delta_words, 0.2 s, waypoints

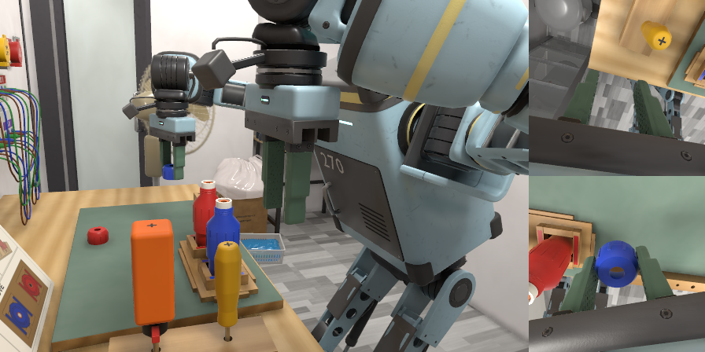R -191 209 804, 0 100 0, -69 0 73, 41. L 26 127 376, 2 100 0, -41 1 91, 39. Base. Camera 383, 1 25 97, 100 -5 0

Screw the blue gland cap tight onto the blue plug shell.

R right 62 up 36 near 87 ccw 24 close 5 L right 0 tipaway 0 B500500500
